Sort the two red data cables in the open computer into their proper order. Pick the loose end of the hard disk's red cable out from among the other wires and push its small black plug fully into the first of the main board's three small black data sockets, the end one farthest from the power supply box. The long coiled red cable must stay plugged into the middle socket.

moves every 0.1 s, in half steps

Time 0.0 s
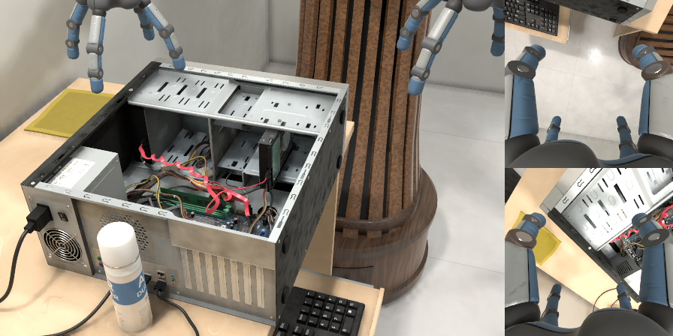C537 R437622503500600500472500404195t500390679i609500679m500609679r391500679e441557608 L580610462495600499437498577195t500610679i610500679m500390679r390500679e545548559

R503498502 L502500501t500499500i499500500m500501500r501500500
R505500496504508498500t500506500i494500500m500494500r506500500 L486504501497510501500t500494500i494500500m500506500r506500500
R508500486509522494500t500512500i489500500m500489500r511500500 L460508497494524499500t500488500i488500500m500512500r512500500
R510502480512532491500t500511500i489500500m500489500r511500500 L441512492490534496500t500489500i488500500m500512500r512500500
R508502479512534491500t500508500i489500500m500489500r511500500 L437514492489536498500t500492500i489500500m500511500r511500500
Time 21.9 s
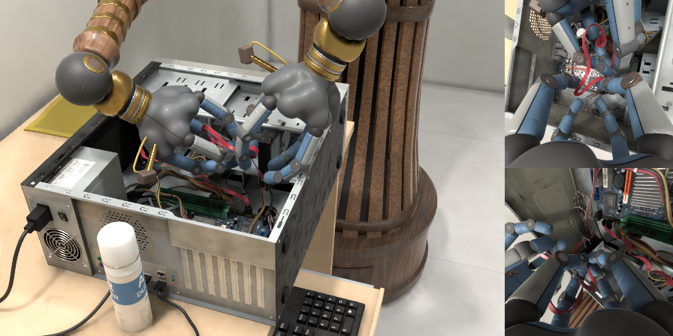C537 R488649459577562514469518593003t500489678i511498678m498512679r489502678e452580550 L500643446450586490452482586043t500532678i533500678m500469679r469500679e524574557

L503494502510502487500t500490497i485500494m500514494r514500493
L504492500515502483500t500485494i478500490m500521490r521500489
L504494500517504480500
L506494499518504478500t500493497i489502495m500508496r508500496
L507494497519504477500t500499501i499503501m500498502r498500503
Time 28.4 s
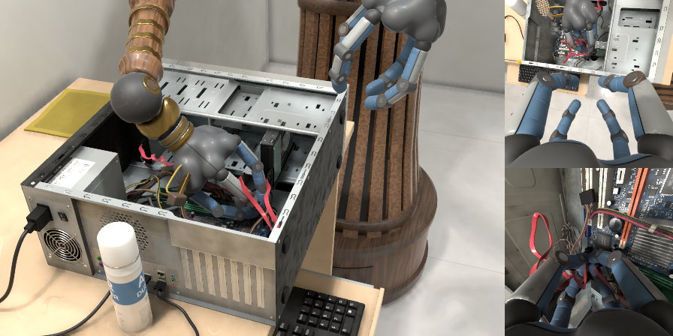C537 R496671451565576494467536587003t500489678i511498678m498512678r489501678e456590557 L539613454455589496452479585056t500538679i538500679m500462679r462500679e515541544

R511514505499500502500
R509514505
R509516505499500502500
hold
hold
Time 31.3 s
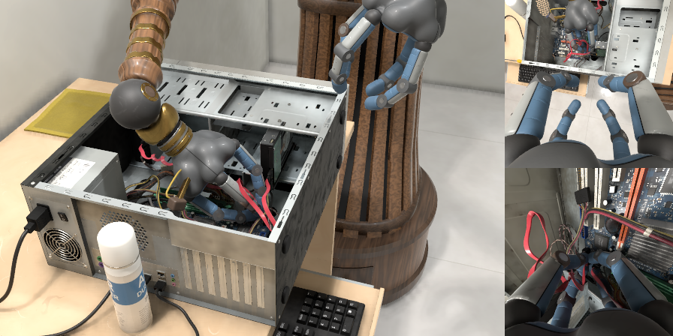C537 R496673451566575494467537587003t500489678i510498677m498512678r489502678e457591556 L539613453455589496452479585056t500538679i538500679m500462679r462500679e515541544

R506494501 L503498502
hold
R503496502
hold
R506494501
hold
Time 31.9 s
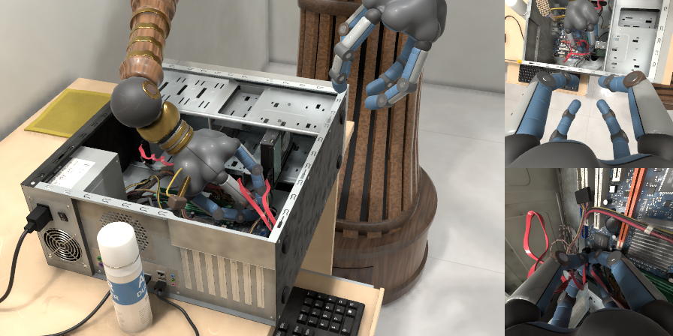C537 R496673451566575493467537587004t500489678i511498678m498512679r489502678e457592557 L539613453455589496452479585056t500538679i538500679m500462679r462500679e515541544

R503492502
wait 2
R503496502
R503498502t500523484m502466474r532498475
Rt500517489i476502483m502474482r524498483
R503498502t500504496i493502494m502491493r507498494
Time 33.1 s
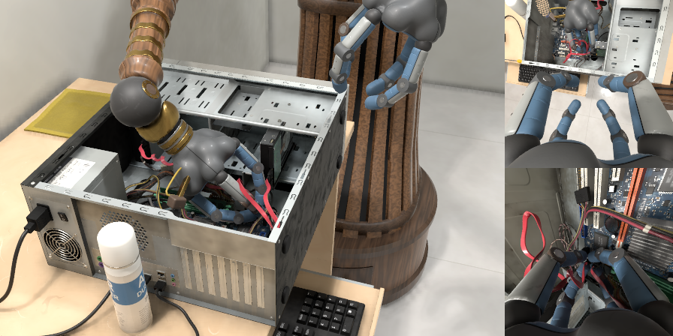C537 R496673452565575493467537587016t500482679i514497677m500518679r487503676e457592557 L539613454455589496452479585056t500538679i538500679m500462679r462500679e515541544

Ri508506503r490495504
Ri509506504r489495505
Ri509507504r488494505
Ri510507504r488493505
R504496500i510508504r487493505
R503494502i511509504r486492505e497488489
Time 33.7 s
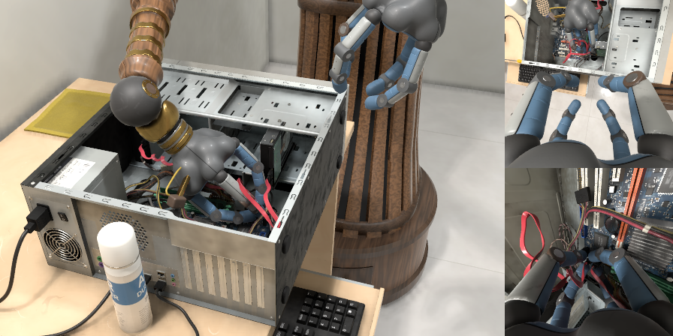C537 R496673452565576493466537587017t500481679i515498678m500518679r486503677e457592557 L539613453455589496452479585056t500538679i538500679m500462679r462500679e515541544

R502490501r486492505
R502490501i509508503r486491505
Rt500501500
R506496501
Rm501499499
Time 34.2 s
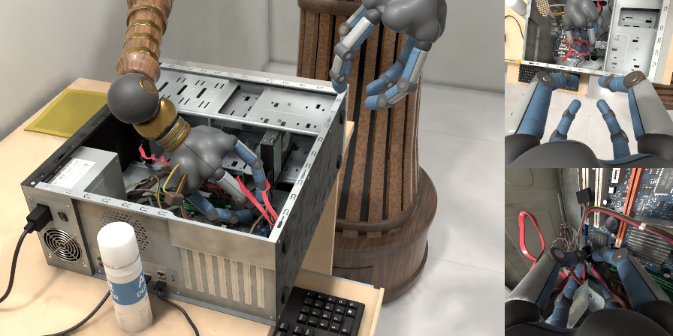C537 R495671452565575493466537587017t500482679i520502679m499518679r482500679e455591558 L539613453455589496452479585056t500538679i538500679m500462679r462500679e515541544

Ri505504502
R506496501t500498500i506504502m501502500r488493504
R504492500501502498500t500497500r488494504
R500486500503502495500i506503502m500502500
R497480501506502494500
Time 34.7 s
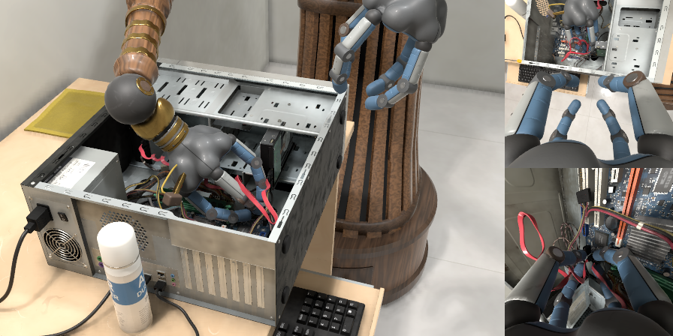C537 R495671452567574494468536587020t500480679i523503680m500520679r479499679e455591557 L539613453455589496452479585056t500538679i538500679m500462679r462500679e515541544

R493476500506500494500t500496500i507502501m500503500r486495503
R490474501506500494500t500493500i506499499m500505500r484495502
R487472502506502494500t500493500i500497498
R486472503504500493500t500494501i498496499r489497502
R483468504t500494501i500497499m500504500r487497502
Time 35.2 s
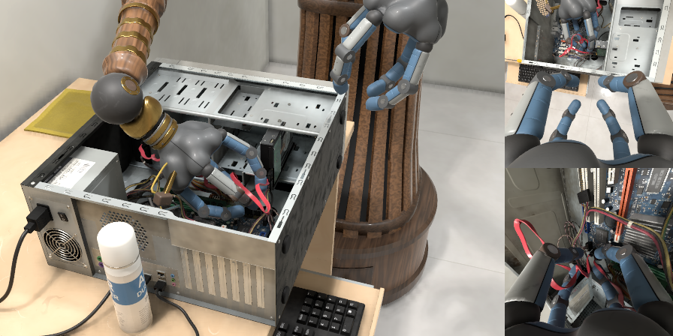C537 R492666452570571497469534589034t500472679i527501679m500525679r467496681e455588555 L539613453455589496452479585056t500538679i538500679m500462679r462500679e515541544

R483476504502500497500t500489500i506498499m500508500r490500499
R492492505t500490500m500508500r500504498
R496496502i505500500m500506500r504504498
R496498502t500497500m500502500r505503499
Rt500499500r504501499
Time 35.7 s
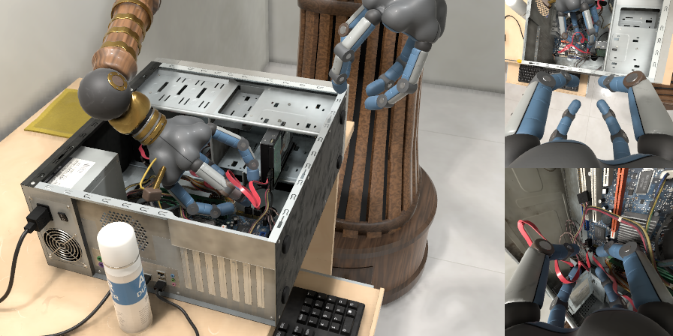C537 R489664452571570498470533589052t500462679i532500679m500533679r466500679e453586554 L539613453455589496452479585056t500538679i538500679m500462679r462500679e515541544

Rt500501500 L503498502
Rt500502500
R502496504t500503500
Rt500503500
Rt500503500
hold
Ri501501501
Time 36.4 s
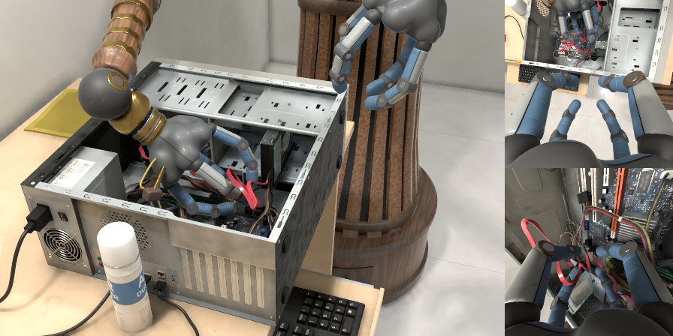C537 R489664452571570498470533589046t500467679i533500679m500533679r467500679e453586554 L539613453455589496452479585056t500538679i538500679m500462679r462500679e515541544

Rt500501500
R494492506500500507500
R483488508505500515500
R478484510507500519500
R473484509506500518500
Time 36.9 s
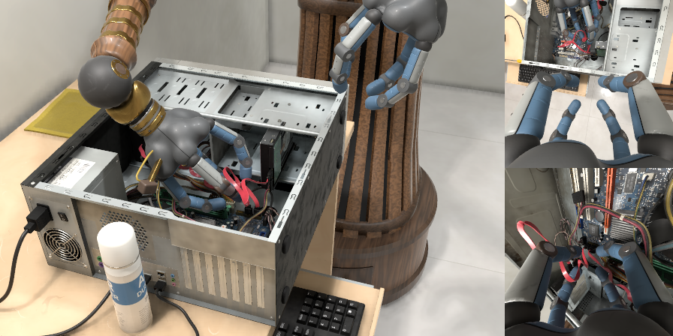C537 R485662453563578501466527590045t500468679i533500679m500533679r467500679e451585555 L539613453455589496452479585056t500538679i538500679m500462679r462500679e515541544

R470484510504500517500
R468482511504502517500t500499500i501501500
R465480516503502514500
R461478518e476488509
R460474520497502498500e471492517
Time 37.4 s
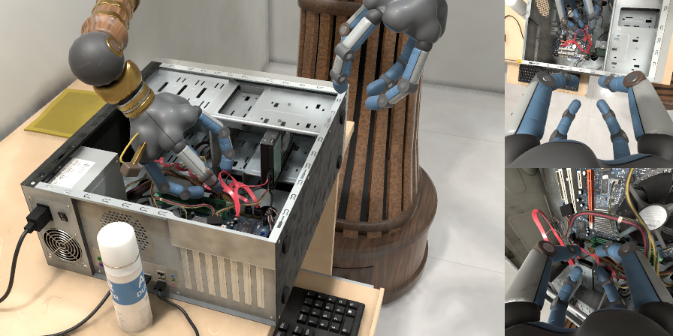C537 R477658456554584503463521591046t500467679i532498679m500533679r467500679e445583558 L539613453455589496452479585056t500538679i538500679m500462679r462500679e515541544

R459466522494502491500i502503500
R462456524491502485500
R469450521490502482500i503504500
R479462515494502487500
Ri504504500
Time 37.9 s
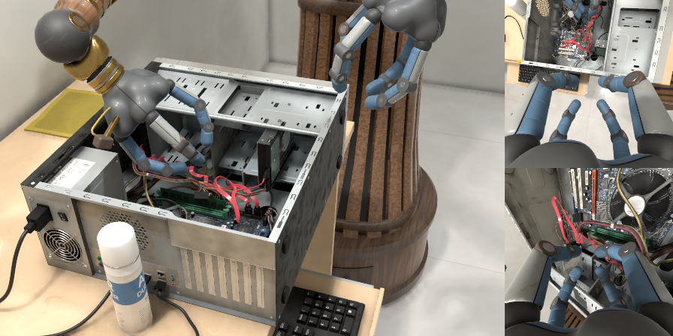C537 R469648460563578497465531588046t500467679i530500678m500533679r467500679e438585566 L539613454455589496452479585056t500538679i538500679m500462679r462500679e515541544

Ri505503501
hold
Ri506503501
Ri506503501
R502496501493500496500
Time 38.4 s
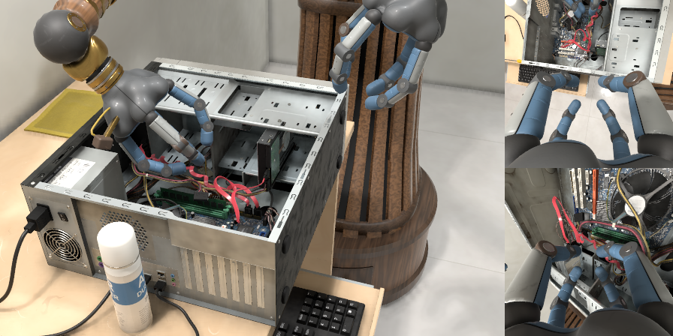C537 R469648460563577498465531588046t500467679i532501678m500533679r467500679e438585566 L539613453455589496452479585056t500538679i538500679m500462679r462500679e515541544

R513500498487494487500
R521502496482492480500i505501501
R523506497482492480500
R523508497484492483500i503501501
R523508497487494487500
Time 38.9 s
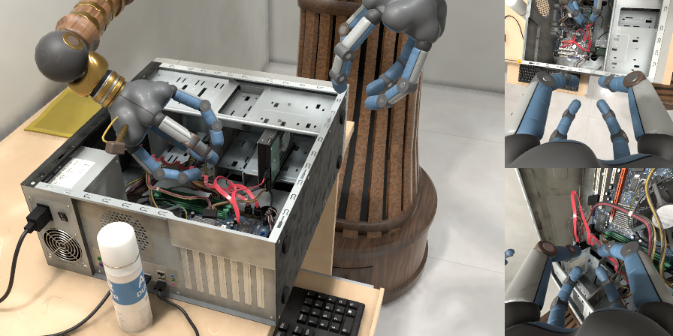C537 R476649459576565494464549579046t500467679i535501679m500533679r467500679e442588566 L539613453455589496452479585056t500538679i538500679m500462679r462500679e515541544

R522508499487496487500i502500501 L502498501
R521512501488496488500i501500501
R518514502490496489500
R518516502491496492500i500501500
R517518503493496493500i500501500
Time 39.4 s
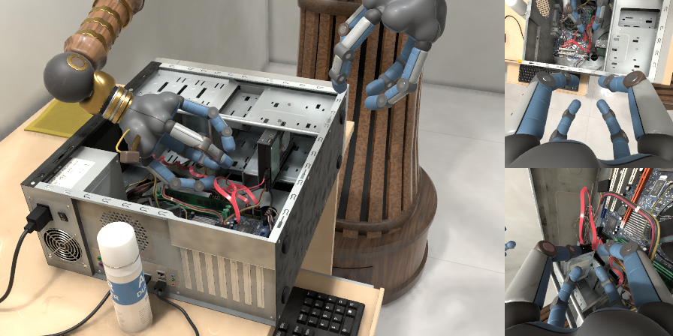C537 R481653459582557493465560572046t500467679i535500680m500533679r467500679e446590564 L539613453455589496452479585056t500538679i538500679m500462679r462500679e515541544

R517518503496498495500i499501500
R514516504498500496500
R507508504498502499500i499501500
hold
Ri499499499
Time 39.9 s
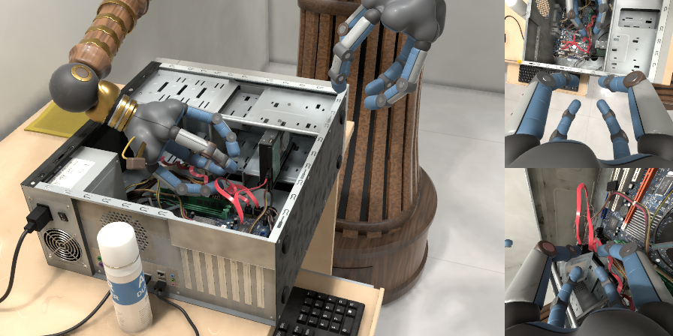C537 R483656459583555492466562571046t500467679i534501680m500533679r467500679e448591564 L539613453455589496452479585056t500538679i538500679m500462679r462500679e515541544

hold
hold
R491488504502502501500
R480476506502502504500
R476466509504502505500e477484503
R478458510504502505500
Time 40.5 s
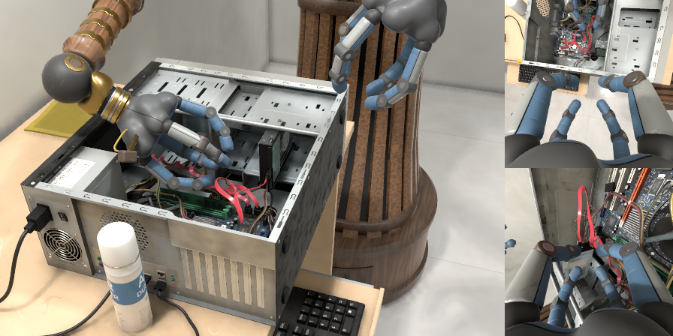C537 R479652460582557492465560573046t500467679i533500679m500533679r467500679e445591566 L539613453455589496452479585056t500538679i538500679m500462679r462500679e515541544

R477448511502502504500
R479438511503502502500
R482430510503502502500
R485426509503502502500
R487428513503500502500
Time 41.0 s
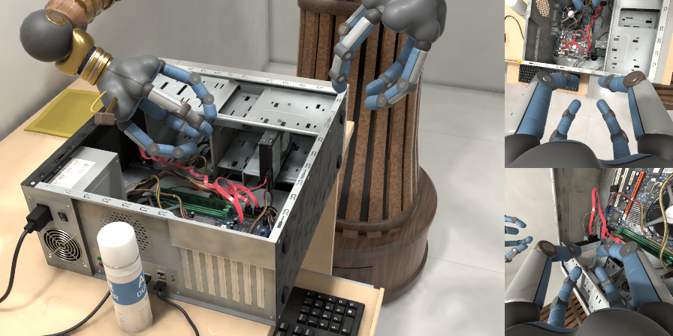C537 R473637462580560492465557575046t500467679i533500679m500533679r467500679e438589571 L539613453455589496452479585056t500538679i538500679m500462679r462500679e515541544

R491428515503500502500e475480506
R496426518503502502500
R497430520503502502500
R499456513
R503484507502498501500
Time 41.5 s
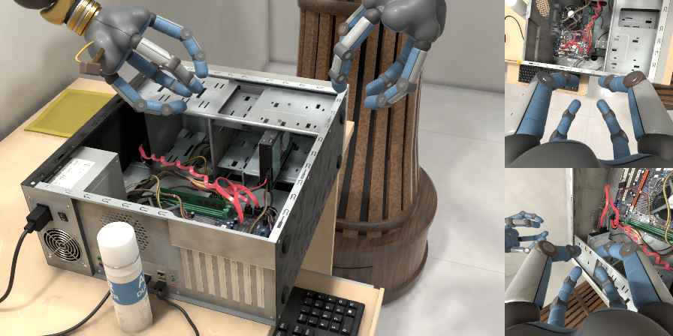C537 R470619466578562492465554577046t500467679i533500679m500533679r467500679e433587575 L539613454455589496452479585056t500538679i538500679m500462679r462500679e515541544

hold
hold
hold
hold
hold
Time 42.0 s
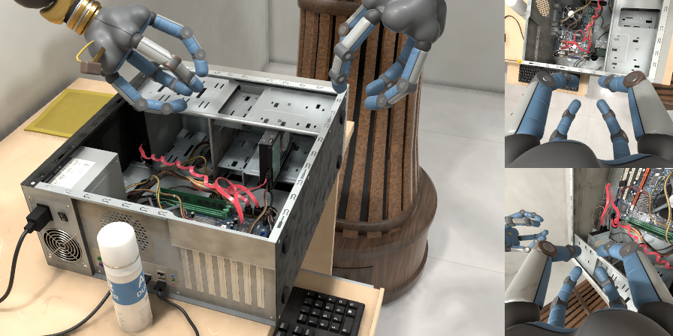C537 R470619466578562493464553577046t500467679i533500679m500533679r467500679e433587574 L539613453455589496452479585056t500538679i538500679m500462679r462500679e515541544

hold
hold
hold
hold
hold
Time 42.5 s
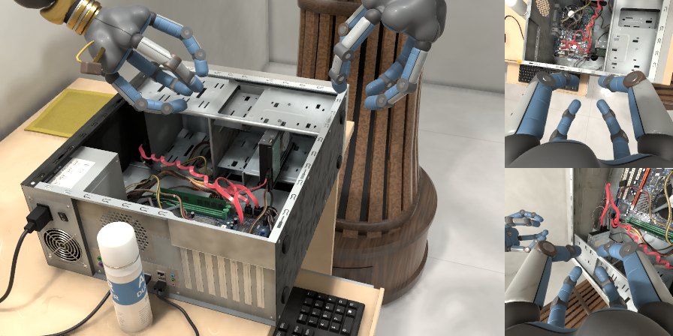C537 R470619466578562493464553577046t500467679i533500679m500533679r467500679e433587574 L539613453455589496452479585056t500538679i538500679m500462679r462500679e515541544

done
